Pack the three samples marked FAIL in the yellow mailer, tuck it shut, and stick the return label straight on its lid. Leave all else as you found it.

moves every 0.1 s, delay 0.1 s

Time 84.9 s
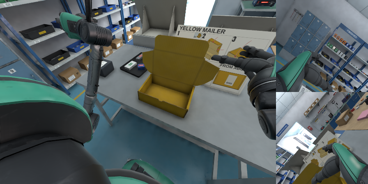C548 R570543324468508594595504532096t515488623i521606624m504606625r487607622l472604602e580597211 L440524376487516598597521509096t515512623i521394624m504394625r487393622l472396602e440594297 E534542

hold
R509501488498499498500
R523502470494497494500
R535503462491495491500e540478450
R543504464490494490500
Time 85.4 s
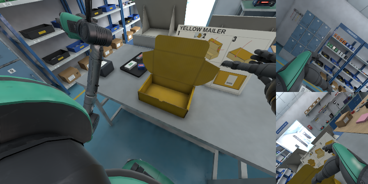C548 R577544316466516593594500534096t515488623i521606624m504606625r487607622l472604602e585595204 L440524376487516598597521509096t515512623i521394624m504394625r487393622l472396602e440594297 E534542

R545504466490494491500
R542502464490494491500
R537501460491495491500
R533500456491495492500
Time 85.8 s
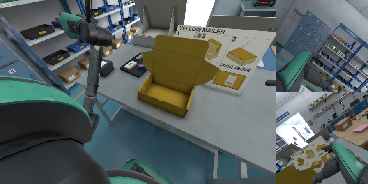C548 R595546300462534586590493543096t515488623i521606624m504606625r487607622l472604602e600580180 L440524376487516598597521509096t515512623i521394624m504394625r487393622l472396602e440594297 E534542

R528500453491495492500e486481453
R524500451491495492500e475500465
R521502450491495491500
R519503449491494491500
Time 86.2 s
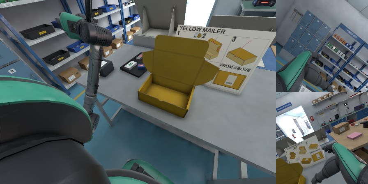C548 R606546279461549578585488551096t515488623i521606624m504606625r487607622l472604602e595571159 L440524376487516598597521509096t515512623i521394624m504394625r487393622l472396602e440594297 E534542

R522504449490494491500
R527504452490495491500
R531504454490495491500
R533504455490494491500
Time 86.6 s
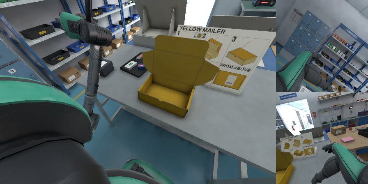C548 R616548258463565567579484559096t515488623i521606624m504606625r487607622l472604602e585575153 L440524376487516598597521509096t515512623i521394624m504394625r487393622l472396602e440594297 E534542

R534504455490494491500
R533504454490495492500
R524504465492496494500
R511503484
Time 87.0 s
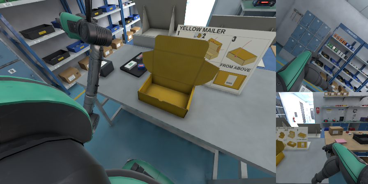C548 R630550239468577555572482568096t515488623i521606624m504606625r487607622l472604602e584575151 L440524376487516598597521509096t515512623i521394624m504394625r487393622l472396602e440594297 E534542

R503502497
R501501500
hold
B500503500
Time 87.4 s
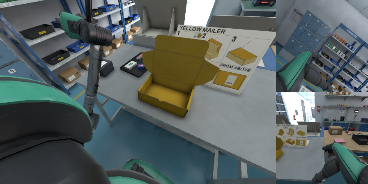C548 R631550236468579552571483569096t515488623i521606624m504606625r487607622l472604602e585574151 L440524376487516598597521509096t515512623i521394624m504394625r487393622l472396602e440594297 E534542

B501510498
B503520496
B505531495
B506540494
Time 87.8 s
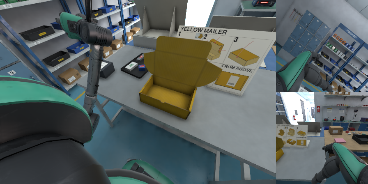C548 R631551237467578553571483569096t515488623i521606624m504606625r487607622l472604602e585574151 L440523376487516598597521509096t515512623i521394624m504394625r487393622l472396602e441594297 E534542

B507548493
B508554491
B509559490
B509563490
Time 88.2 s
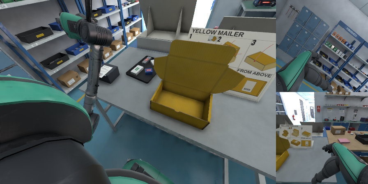C548 R631550236468579553571483569096t515488623i521606624m504606625r487607622l472604602e587574150 L440524376487516598597521509096t515512623i521394624m504394625r487393622l472396602e442594295 E534542

B510565490
B510566489
B510564490
B509561490
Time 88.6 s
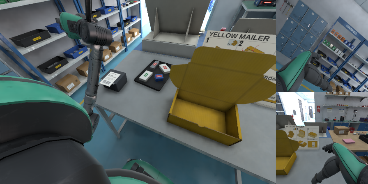C548 R631550236468579552571483569096t515488623i521606624m504606625r487607622l472604602e588574149 L440524376487516598597521509096t515512623i521394624m504394625r487393622l472396602e443594295 E534542

B508555491
B507549492
B506541494
L502498498 B505533495
